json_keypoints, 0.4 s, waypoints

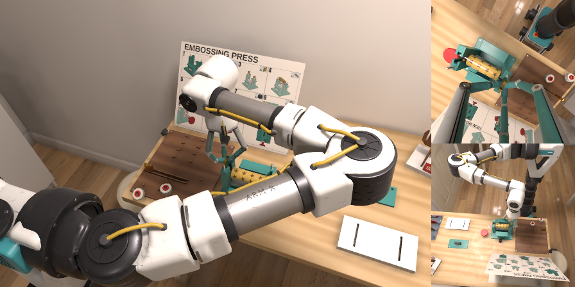R 453 -203 142, 0 -1 -100, 4 100 -1, 2, tips 0 -9 198, 3 6 197, -4 6 197. Base. Camera -126 -468 936, 59 30 -75, 35 -93 -9
{"arm": {"points": [453.7, -201.8, 262.1, 452.7, -213.8, 142.1, 453.7, -191.5, 142.0], "thumb": [0.0, -8.8, 197.8], "index": [3.1, 5.9, 197.0], "middle": [-4.0, 5.9, 197.0]}, "base": [0.0, 0.0, 0.000]}

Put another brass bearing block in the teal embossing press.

{"arm": {"points": [453.7, -201.0, 253.9, 452.0, -232.2, 134.1, 454.7, -171.4, 133.7], "thumb": [0.0, 20.1, 184.8], "index": [-26.9, -16.1, 178.0], "middle": [26.9, -15.1, 177.9]}, "base": [0.0, 0.2, 0.000]}
